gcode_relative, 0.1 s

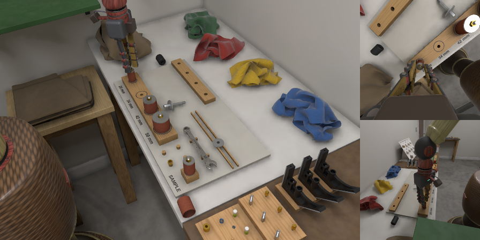R 511 237 103, 1 0 -100, -63 -77 -1, 24. Base. Camera 310 -681 705, 27 67 -69, 90 -43 -7

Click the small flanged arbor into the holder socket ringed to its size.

G91 G1 X2.2 Y-4.7 Z8.3 A-0.5 B0.3 C6.3 S24.5
